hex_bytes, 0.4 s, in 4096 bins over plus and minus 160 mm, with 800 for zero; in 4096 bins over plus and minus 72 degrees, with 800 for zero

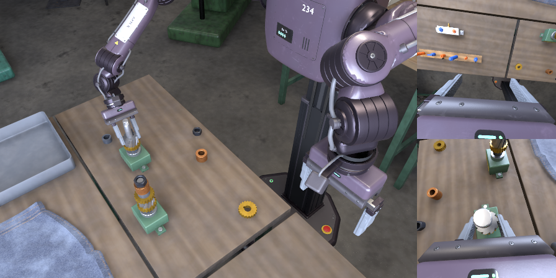R -309 882 861, 28 84 -47, -85 0 -52, 48. L 196 546 356, 0 100 0, -61 0 79, 110. Base. Camera 993, -3 72 69, 100 4 0

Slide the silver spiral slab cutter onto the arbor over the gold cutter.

8067FD8018008008004F3800800800800800800000800800800
